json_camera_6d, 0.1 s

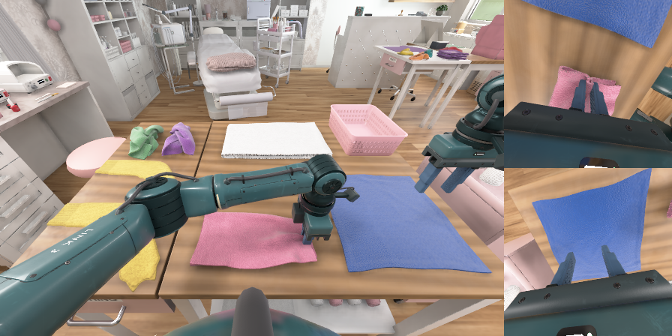R 408 41 447, 0 77 64, -100 0 1, 50. L 138 174 509, 1 78 63, 0 63 -78, 10. Base. Head 0 40. Camera 1279, 0 -77 -64
{"right": {"position": [0.408, 0.041, 0.447], "rotation": [-0.007, 0.643, -0.765, -1.000, -0.003, 0.006], "gripper": 0.050}, "left": {"position": [0.138, 0.174, 0.509], "rotation": [1.000, -0.010, -0.006, 0.002, 0.628, -0.778], "gripper": 0.010}, "base": [0.000, 0.000, 0.000], "head": [0.002, 0.700]}

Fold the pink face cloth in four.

{"right": {"position": [0.408, 0.041, 0.448], "rotation": [-0.007, 0.643, -0.766, -1.000, -0.003, 0.006], "gripper": 0.050}, "left": {"position": [0.138, 0.177, 0.511], "rotation": [1.000, -0.014, -0.008, 0.002, 0.628, -0.778], "gripper": 0.005}, "base": [0.000, 0.000, 0.000], "head": [0.001, 0.699]}
